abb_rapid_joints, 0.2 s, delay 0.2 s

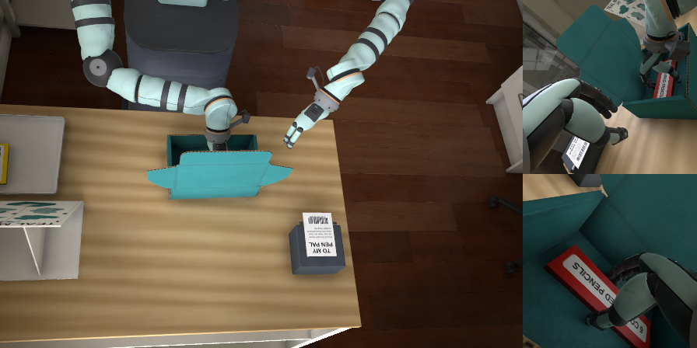R joints 67 7 -65 77 48 -99 108, 516 97 16, 0 0 -100, 100 3 0, 57, tips 13 5 105, 18 74 105, 3 74 105. L joints 31 88 -32 119 96 -33 4, 482 271 153, 19 -18 -97, -72 65 -26, 25, tips 12 -20 105, 18 -58 105, 3 -58 105. Torso joints 208. Base. Camera 1066 -64 1221, -40 21 -89, 7 98 19
T_ROB_R: MoveAbsJ [67.0,7.3,-65.3,77.4,48.4,-99.1,107.6], vmax, fine, tool0;
T_ROB_R: g_MoveTo 56.6;
T_ROB_R: Set_thumb [12.6,4.8,104.6];
T_ROB_R: Set_index [17.6,73.7,105.2];
T_ROB_R: Set_middle [2.8,74.3,105.2];
T_ROB_L: MoveAbsJ [31.3,87.9,-31.6,119.4,95.8,-33.4,3.9], vmax, fine, tool0;
T_ROB_L: g_MoveTo 25.2;
T_ROB_L: Set_thumb [12.4,-20.3,104.7];
T_ROB_L: Set_index [17.5,-57.9,105.0];
T_ROB_L: Set_middle [3.3,-58.3,105.2];
Set_torso [208.2];
Set_base [0.0,0.0,0.0];

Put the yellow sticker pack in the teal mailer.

T_ROB_R: MoveAbsJ [67.0,7.4,-65.1,77.6,48.6,-99.4,107.5], vmax, fine, tool0;
T_ROB_R: g_MoveTo 56.3;
T_ROB_R: Set_thumb [12.6,5.6,104.6];
T_ROB_R: Set_index [17.6,74.4,105.2];
T_ROB_R: Set_middle [2.9,74.2,105.3];
T_ROB_L: Set_thumb [12.2,-20.1,104.0];
T_ROB_L: Set_index [17.5,-57.5,105.2];
Set_base [0.0,-0.1,0.0];
